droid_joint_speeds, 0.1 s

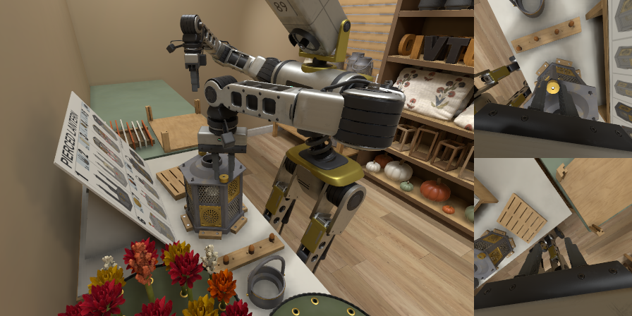R joints 128 81 -95 119 -68 114 -108, 307 -349 313, 0 1 -100, -48 -88 0, 45. L joints 103 32 -96 105 -80 88 -50, 414 95 198, 0 0 -100, 84 -54 0, 24. Torso joints 422. Base. Camera 654 588 546, -43 -76 -48, -87 49 0

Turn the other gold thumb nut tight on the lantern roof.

[0.00, 0.00, 0.00, 0.00, 0.00, 0.00, 0.00, 0.59, -0.07, 0.01, 0.09, 0.00, -0.05, 0.06, -1.19, 0.87, 0.000, 0.000, 0.000, 0.00]
